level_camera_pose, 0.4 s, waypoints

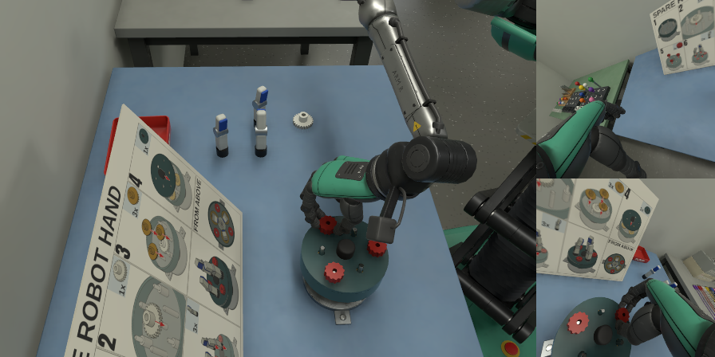R 100 578 379, 0 100 1, -84 0 54, 18, tips 15 29 124, 24 62 125, 6 62 125, -10 40 63, -21 39 58. L 342 445 75, 0 100 0, 75 0 66, 96, tips 15 12 123, 21 -106 124, 4 -106 125, -12 -107 122, -28 -104 102. Base. Camera 686, 2 78 62, 100 -2 0
R525644345500600501416500554018t500500500i500500500m500500500r500500500l500500500 L585611269500600500575500566096t500500500i500500500m500500500r500500500l500500500 B500500500

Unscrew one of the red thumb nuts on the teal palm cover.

R525644345501600500402501480002t501520493i498489496m500490495r500500496l501500497
